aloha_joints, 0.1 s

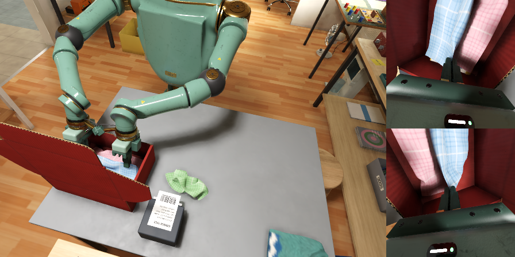R joints 85 17 -91 61 90 -77 -27, 661 -118 91, 33 4 -94, 94 12 33, 2. L joints 84 7 -88 59 85 -87 -1, 640 50 93, 34 4 -94, -93 -12 -34, 2. Torso joints 307. Base. Camera 920 361 784, -59 -17 -79, -35 93 6
[1.459, 0.124, -1.542, 1.035, 1.482, -1.512, -0.017, 0.02, 1.490, 0.296, -1.586, 1.062, 1.573, -1.340, -0.472, 0.02, 0.307, 0.000, 0.000, 0.000]

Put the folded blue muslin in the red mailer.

[1.447, 0.091, -1.513, 0.949, 1.580, -1.557, -0.082, 0.00, 1.481, 0.253, -1.573, 0.970, 1.678, -1.422, -0.521, 0.00, 0.307, 0.000, 0.000, 0.000]
